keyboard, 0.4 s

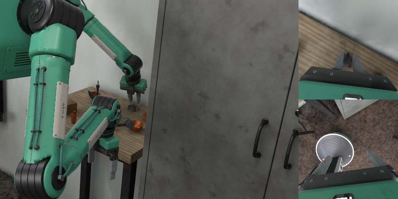R -79 766 1268, 0 100 0, 63 0 -77, 110. L 12 777 1892, 13 90 41, 96 -1 -28, 26. Camera 819, 4 38 93, 99 -10 0

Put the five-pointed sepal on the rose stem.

L> d2 f8 w3
